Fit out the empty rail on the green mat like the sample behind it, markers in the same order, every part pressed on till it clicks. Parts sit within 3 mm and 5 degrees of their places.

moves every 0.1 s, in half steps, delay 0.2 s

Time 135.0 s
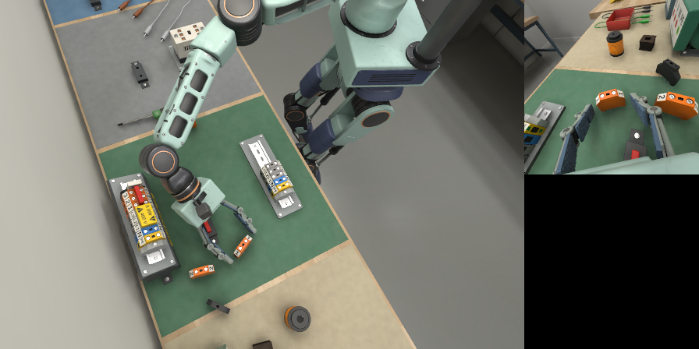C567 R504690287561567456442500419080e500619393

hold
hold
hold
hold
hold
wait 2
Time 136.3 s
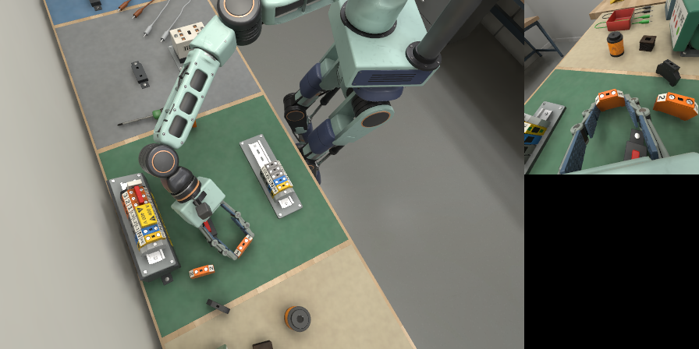C567 R504686287560566456441500419055e498615395

R513436563500516500500e470448608
R519468588499516498500e479462628
R521488598498516497500e489472629
R523496602501516497500e501470626
R525498601502518499500e510472618
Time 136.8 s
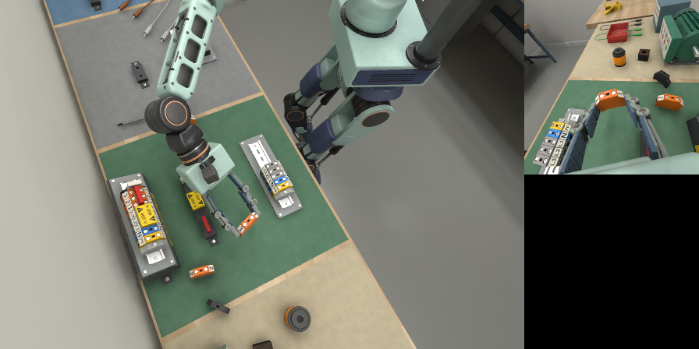C567 R507671303553567448431499428055e492602426

R522498600502518499500
R522500603501518497500
R523502602501516497500e534474604
R524506599502516499500e541476600
R524518592502516499500e544480589
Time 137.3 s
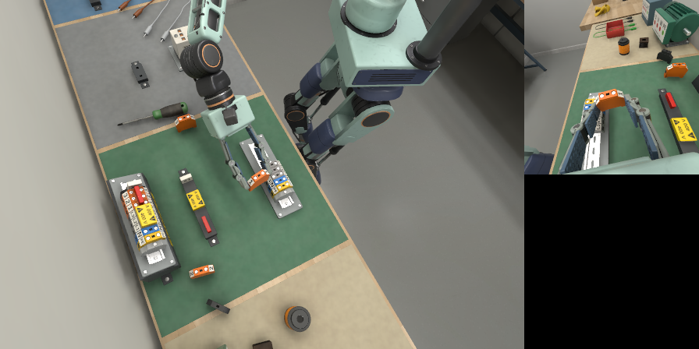C567 R513671330543567439419500442055e498593457

R523546561502514499500e528500554
R519568528502512499500e508516519
R512558504e493516493
R507538496e491512489
R502516496501500502500
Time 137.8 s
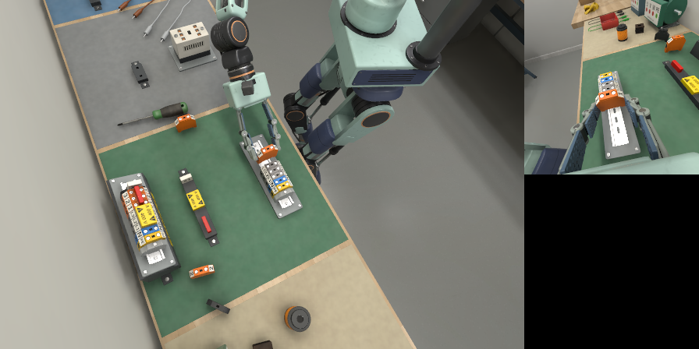C567 R519682347535567435411500453055e504594470

hold
hold
hold
hold
R501504494
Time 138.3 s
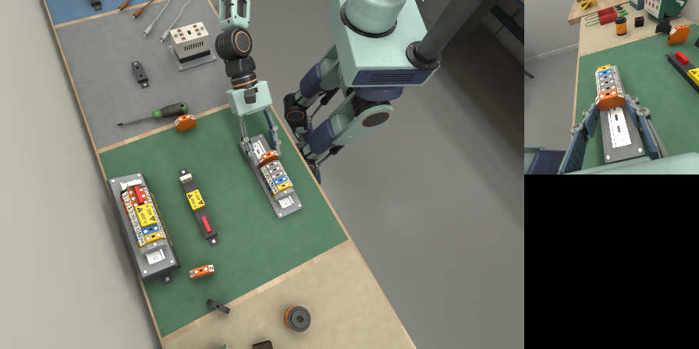C567 R520685346534568435411500454055e503594468

R502508492
R503508493
R502506496
R501508497
R500510500
R500512500
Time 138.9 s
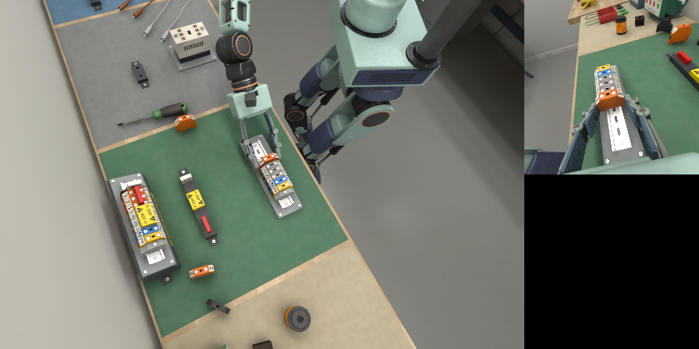C567 R520687345534568435411500454055e502596466

R502512499
R502514499
R500518500
R501522497
R501524497
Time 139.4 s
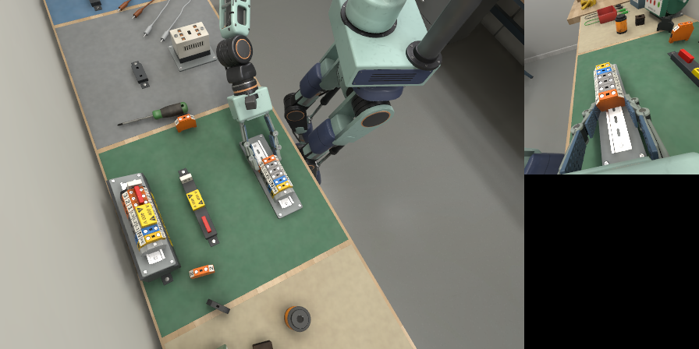C567 R521688345534567434411499453055e502598467

hold
hold
R499510498
R497498499
R497496499
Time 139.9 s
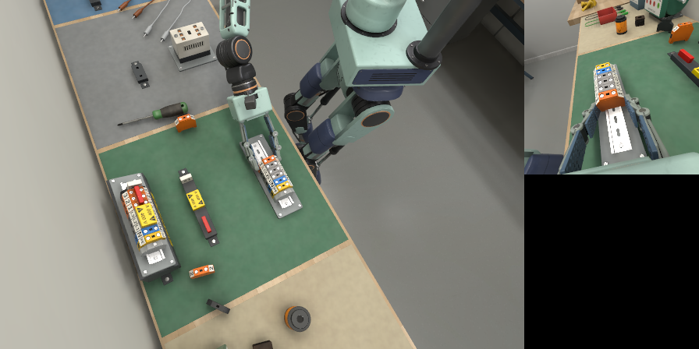C567 R520689345535566434411500453055e502598467

hold
hold
R497496499502500499525
hold
R498496501
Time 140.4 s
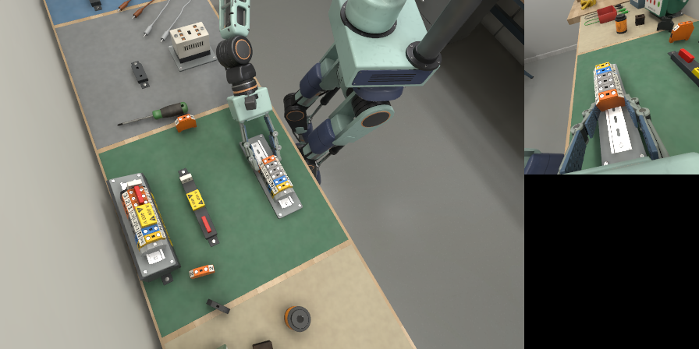C567 R520688344535567434411500453057e502597466

hold
hold
R500502500
hold
hold
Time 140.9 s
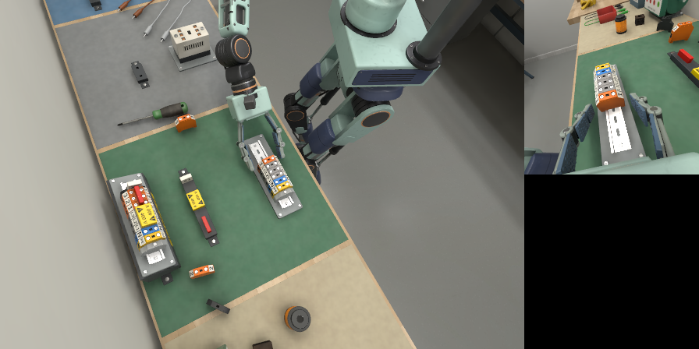C567 R520688345535567435412501453080e501596466

hold
R497472507500500500460e508484512
R493444512500504500460e516464525
R489426509501516502460e521430522
R488424500501528502462
R483438478500532500500
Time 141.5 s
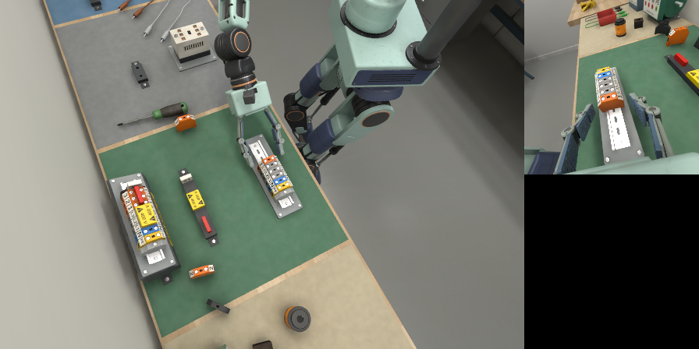C567 R519680346533567434410500456066e504588469

R479462457502534499500
R476484442502534499500
R478494440502534499500
R478498440502536499500
R476500442503536501500
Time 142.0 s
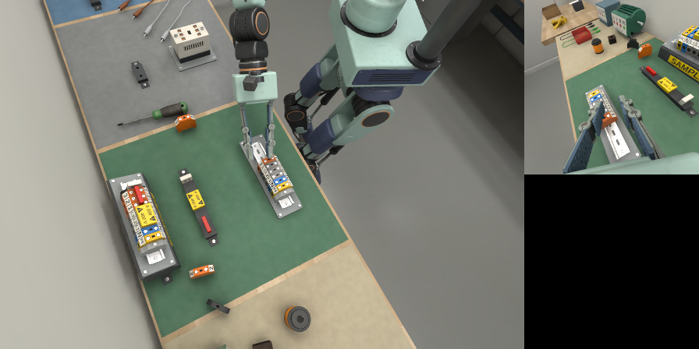C567 R513669335509569428401501489034e506559448

R477500443504536502500
R477498443504538502500
R478498445503536501500e546464380
R478500445503536501500
R478500445503536501500
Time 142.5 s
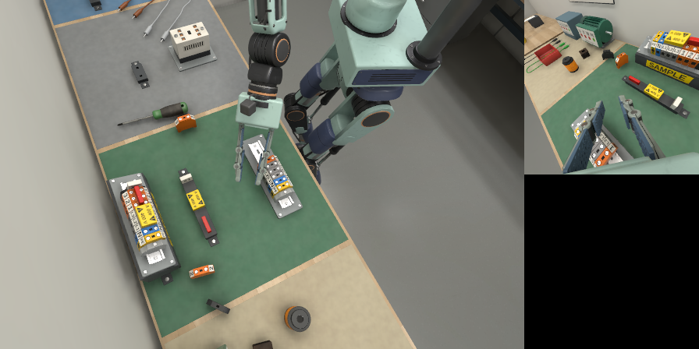C567 R508668320486570430402501520034e514544412

R480502444503536501500
R480502444503536501500
R480502444504536499500
R479500442504536499500
R479502442503536501500e567506416
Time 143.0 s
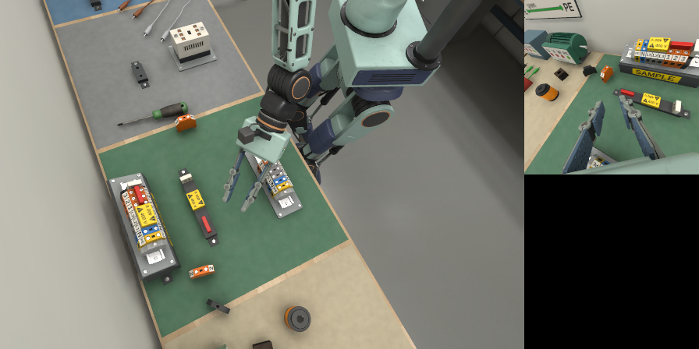C567 R502668305464571440414500551034e527541387

R478502445502536499500
R479502442502536499500
R477502439503536501500
R476502434503536501500
R476510434503536498500
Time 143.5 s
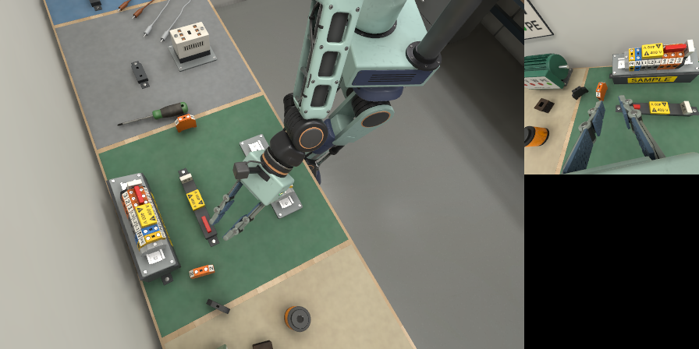C567 R496668288447573456436500577034e544546366

R478520440502536496500
R483540452501534497500
R489554469499530498500
R496546486498520501500
R498528497498508501500
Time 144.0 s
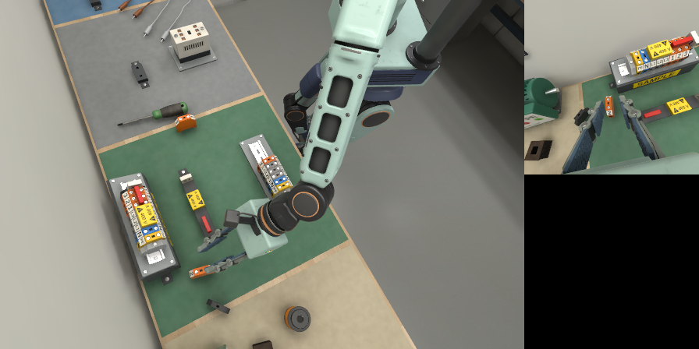C567 R490674272438574476464499593034e546565351

R500512500
hold
R501502502500500500500
hold
hold
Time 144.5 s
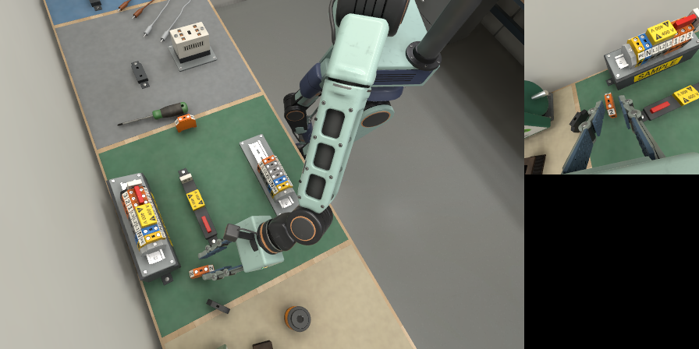C567 R490679271436574480470500595034e546569349

hold
R491518494
R481536489
R474550486499500498500
R474548486499500498500
R481538489
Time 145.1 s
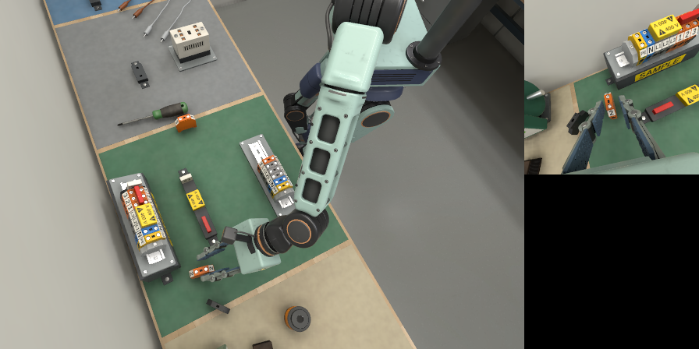C567 R487684269436574480470500596034e544576348

R488524493
R496510498
hold
R500500500
R500500500500500500472
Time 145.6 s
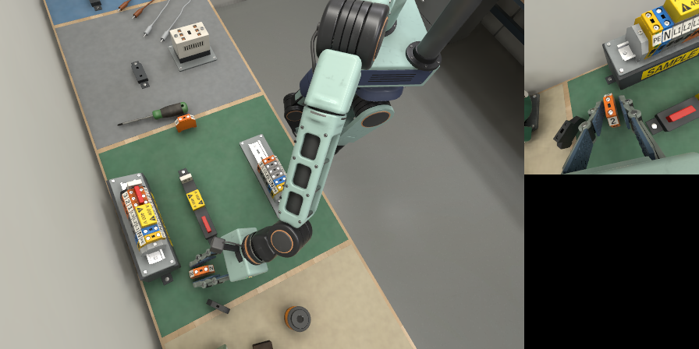C567 R483692267436575480470500596034e543583346

hold
R500500500
hold
hold
hold
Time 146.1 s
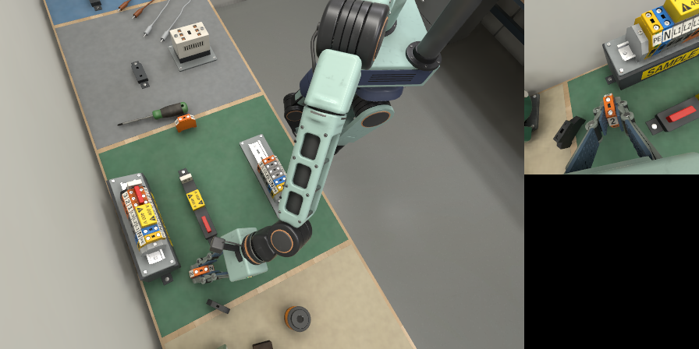C567 R483692267437575480470500596016e543583347

hold
hold
R500472500
R500444500
R502418506
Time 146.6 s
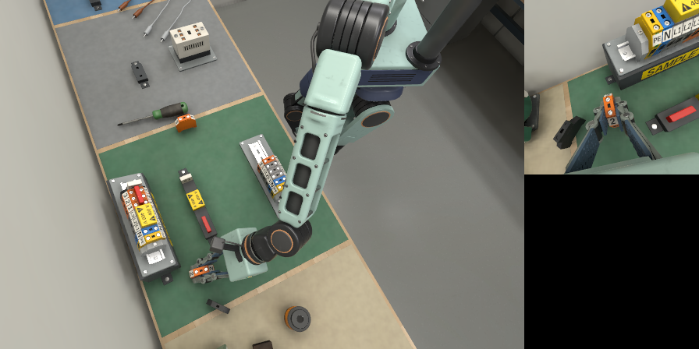C567 R483690267436575480470500596015e543581347

R505414518
R512430544
R523454571e517414534
R526476588e524422532
R529492591
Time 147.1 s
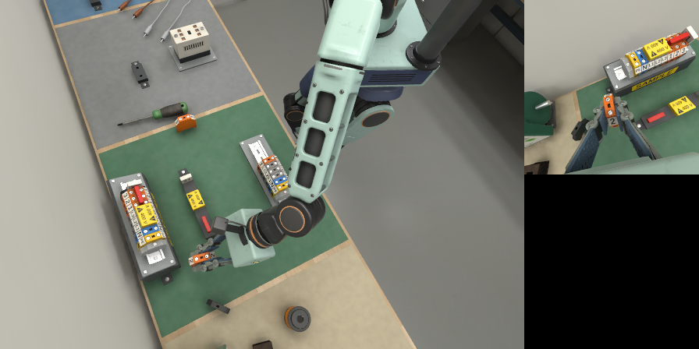C567 R486671277437574479470501595015e544560355

R528500594
R529502596
R530500593
R529504591
R527522585
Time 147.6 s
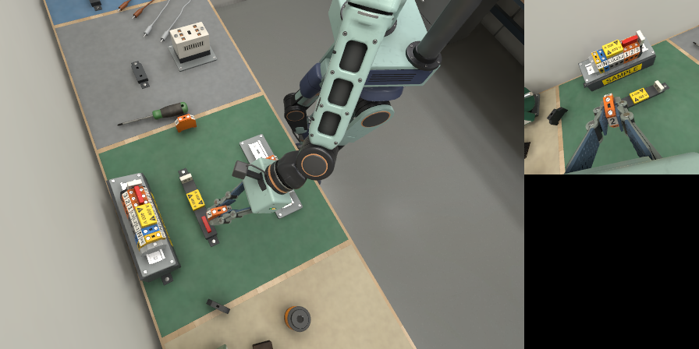C567 R494670302437575480470501595015e550545363

R525544575
R517564544501500502500
R508574519
R504560502
R502536499
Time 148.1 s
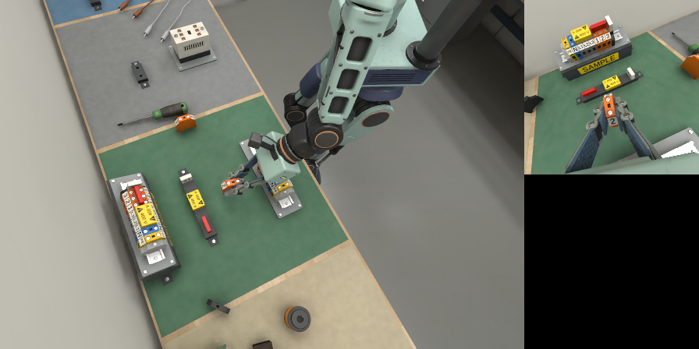C567 R499683318436574480470500596015e548548361

R502514499
R500504500
hold
hold
hold
R500504500
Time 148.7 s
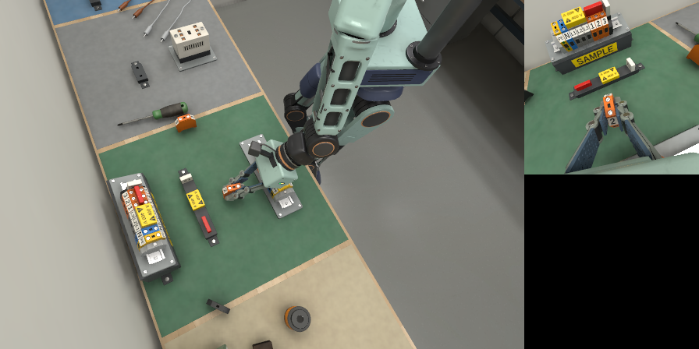C567 R499688318436575480470500596015e546552359

R500508500
R500512500
R500514500
R500514500
R500514500
R500512500
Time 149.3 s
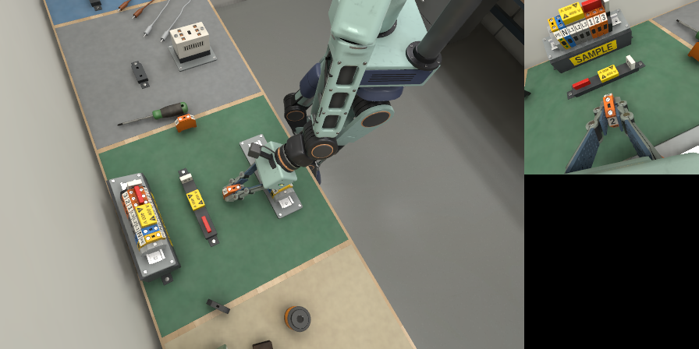C567 R499691318436575481471500596015e545555358

R500508500499500498500
R500506500
hold
hold
R500502500
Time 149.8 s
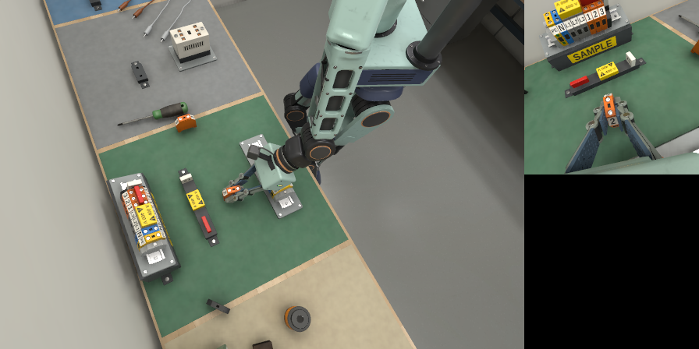C567 R499692318437575480471500596015e544556357

R500500500
hold
hold
R500500500500500500519
hold
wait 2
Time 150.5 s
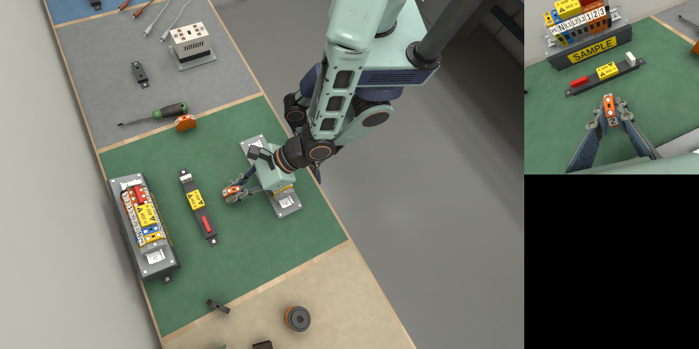C567 R499692318437575480470500596018e544556357

hold
hold
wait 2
R506470501500500500540
R509446503500496500540
R509452506499484503540
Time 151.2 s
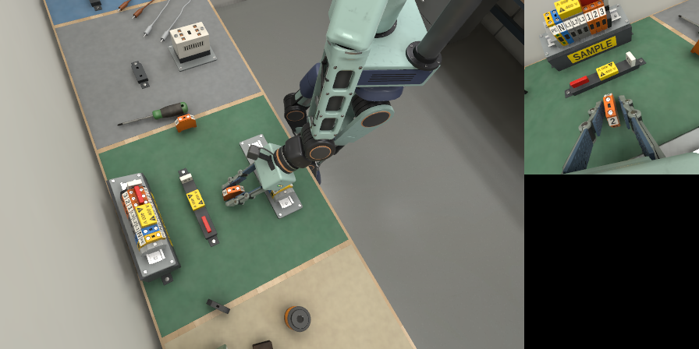C567 R500690318437575480470500596034e545554358

R503476508499470503538
R501488504499464503500e452486543
R501488504498464504500e429494556
R501490504497464502500e424498564
R502490503497462502500e424500571
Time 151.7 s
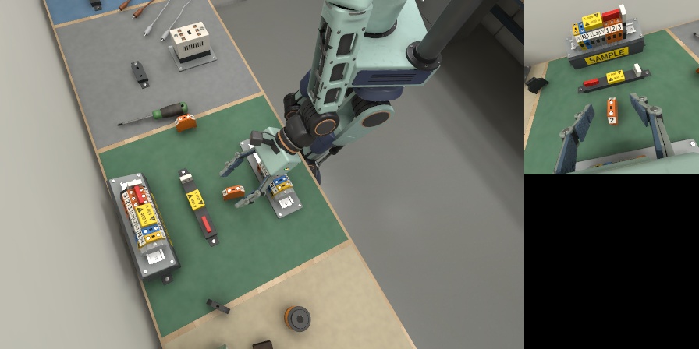C567 R501682320442573464447500585080e538547369

R501490504497462502500e428504576
R499490506497464502500e433506580
R497488507497464502500e445504577
R499490506496462501500e459500569
R499490506496462501500e466500568
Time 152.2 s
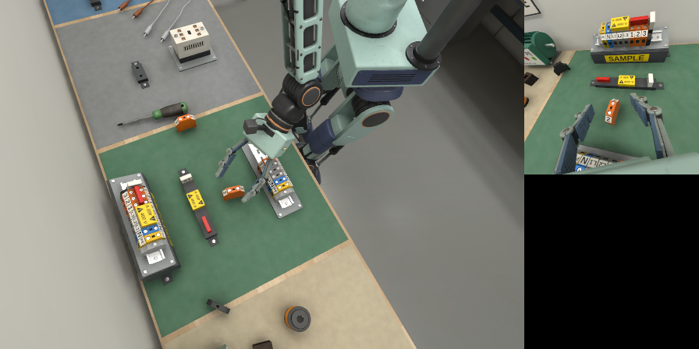C567 R501679321456571444421500562080e520548389

R497492507496462501500e463506575
R497492507496462501500e455516592
R495492508496462501500e452526603
R497492509496464501500e459530601
R497496509496462501500e461542604
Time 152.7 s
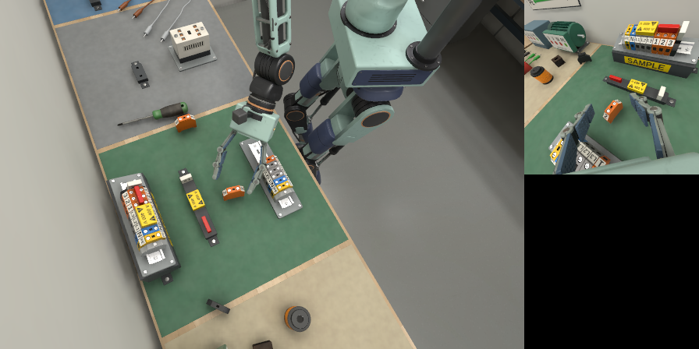C567 R500677324478568430405500530080e510550411

R498500511496462501500e459564620
R493502512496464501500e459590632
R492500510496466501500e467610632
R492502510497470499500
R494502509497476499500
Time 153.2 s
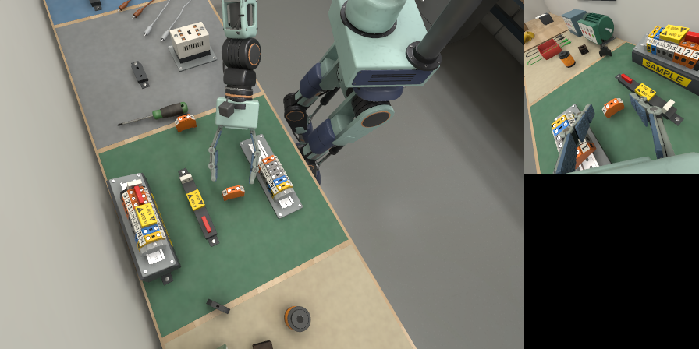C567 R499676327503566425400500496080e500569442

R494504506497478499500
R496504505497482499500
R498504504497484499500
R501504504497486499500
R499504506499490498500
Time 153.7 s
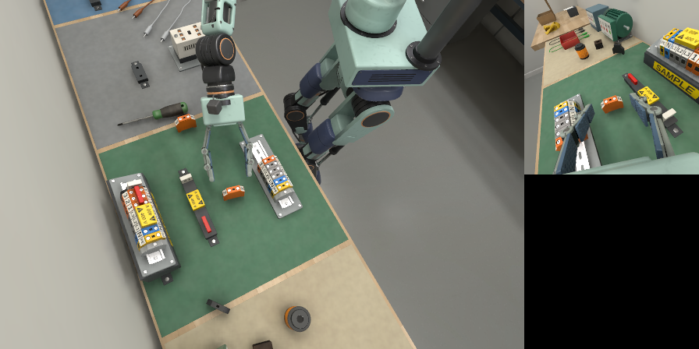C567 R497677329518565426403500477080e498594459

R497504507499492498500
R498504508
R499504506500498500500
hold
hold
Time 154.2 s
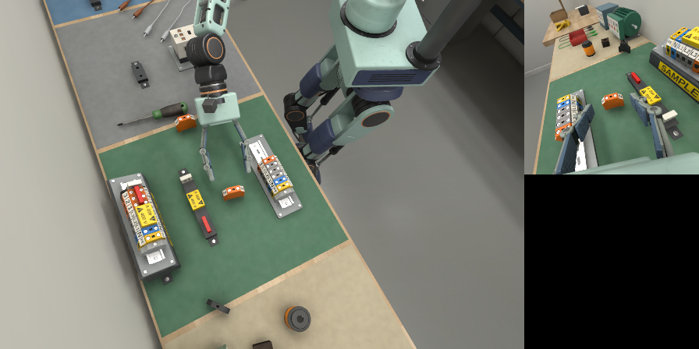C567 R497678331523564427405500470080e499601461

R500500500
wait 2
R503518491
R506538480
R509550473498502501500
R509550473e490530471
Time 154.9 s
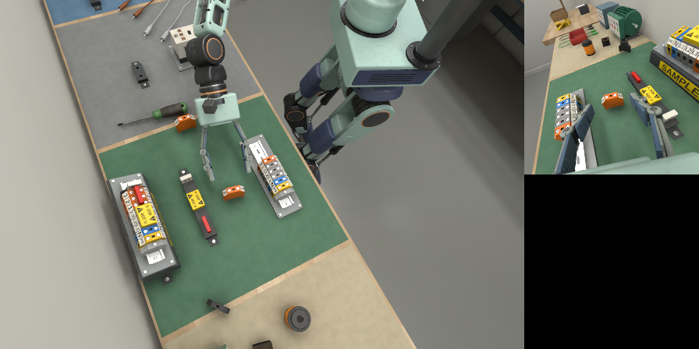C567 R497681329523564427405500470080e498603459

R507538481e494526480
R504524488e496512486
R499510496e497500492
Re499496498
hold
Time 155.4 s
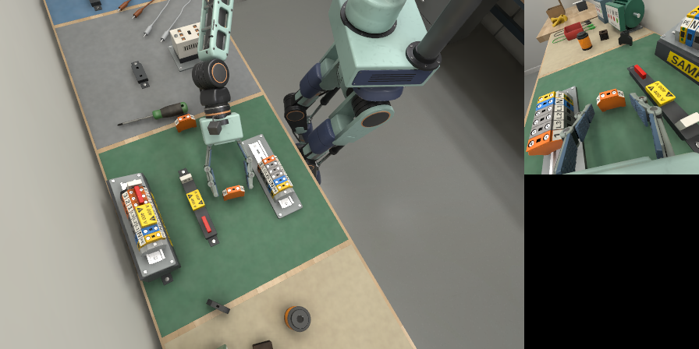C567 R499691324522563426404500471080e496608453

R502500499500500500463
hold
hold
hold
hold
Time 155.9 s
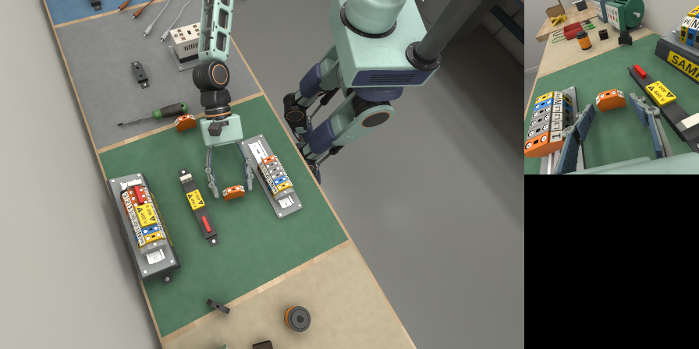C567 R499691324522564426404499471065e496608453

hold
hold
hold
R500474500
R499444503e502462511
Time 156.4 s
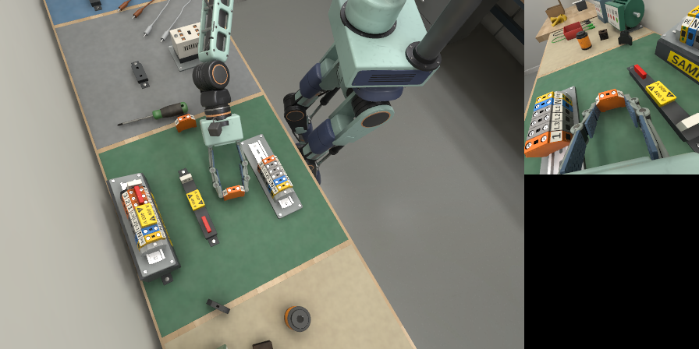C567 R499691324522564426404499471055e496608453

R503422508501496502500
R511418517500492500500e510460527
R523434542499490498500e521478551
R537458567499488498500e529490567
R545482576499488498500e534506571
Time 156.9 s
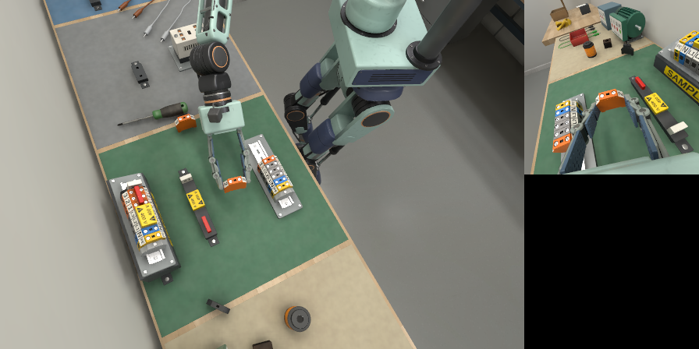C567 R500674327524564427405499468055e499596460

R547498579502488499500e539514575
R548512576500488500500e540518569
R548526569500488500500e536524555
R538552540501488497500e514536522
R527568511502490499500
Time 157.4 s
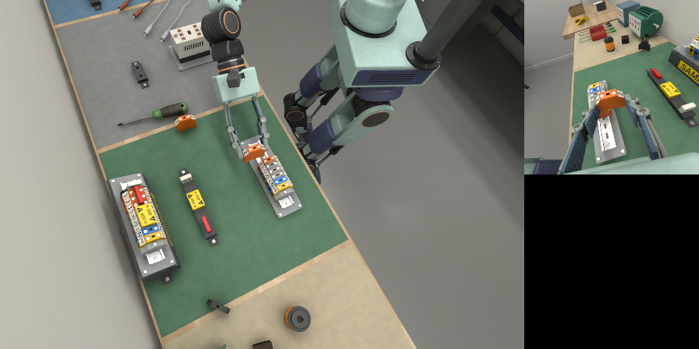C567 R513672348531564430409499458055e509599479

R512554497
R506532494e495522492
R501514497e498510497
R500504500
hold
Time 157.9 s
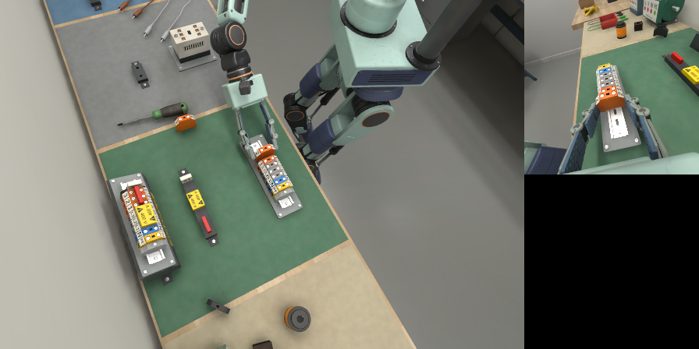C567 R518685350536564432412500453055e508606477

hold
hold
R501504494
R503508491502500499500
R503508491
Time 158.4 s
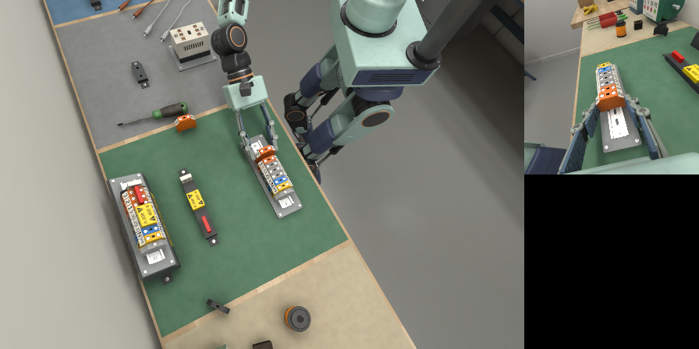C567 R518685350536565432412500453055e508606477

R502506496
R500508500
R500510500
R502512499
R502512499
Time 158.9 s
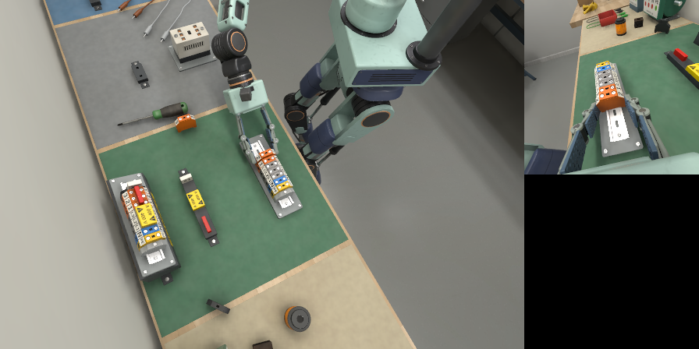C567 R518688349536565433412501453055e507607475

R500514500
R502518499
R502522499
R502524499
hold
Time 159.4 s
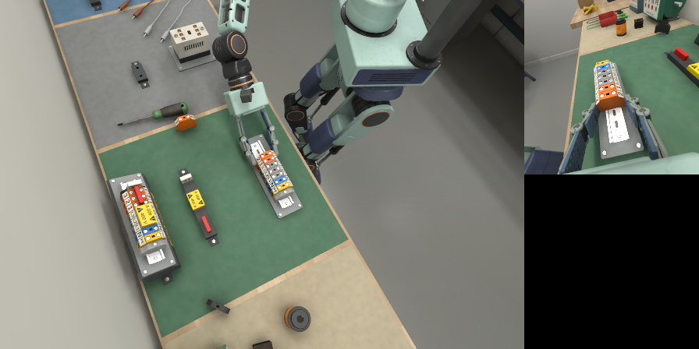C567 R519689348536564432412500453055e507608475

hold
R502510499
R500498500
R500496500e498490501
Re497494495
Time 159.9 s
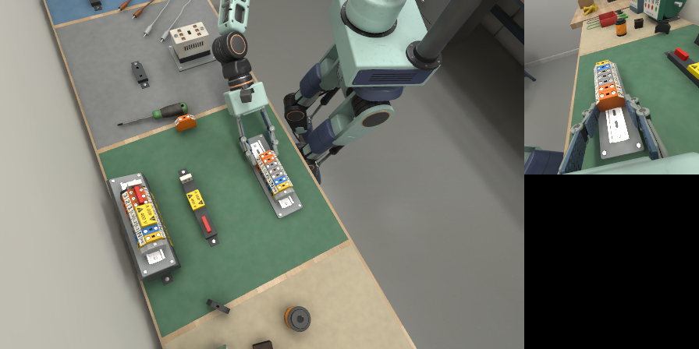C567 R519689348536564432412500453055e507608475

hold
hold
hold
R500496500502500499525
hold
hold
